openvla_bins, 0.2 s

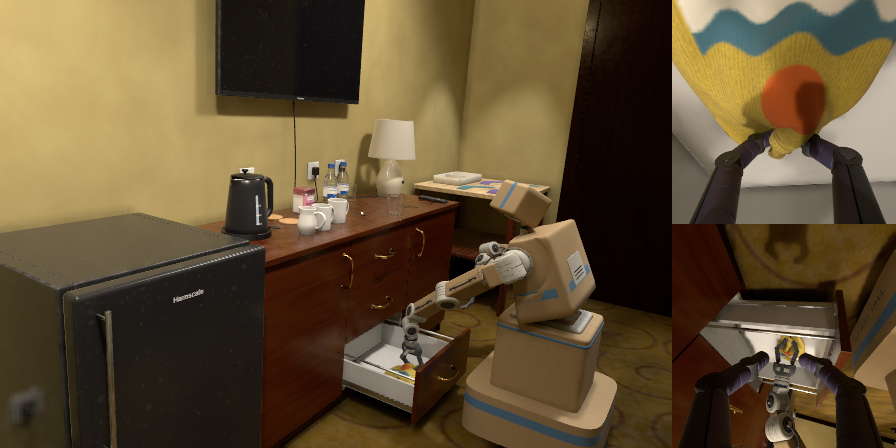R 574 374 2445, -55 83 -8, 69 40 -61, 33, tips 0 -25 146, 0 25 147. L 342 639 2313, 12 88 46, -81 -18 55, 10, tips 0 16 146, 0 -11 146. Base. Camera 1232, 5 -97 -22

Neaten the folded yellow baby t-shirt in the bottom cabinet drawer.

128 128 128 128 128 128 67 128 128 128 128 128 128 128 127 127 128 128 128 22 128 128 128 128 128 128 128 128 128
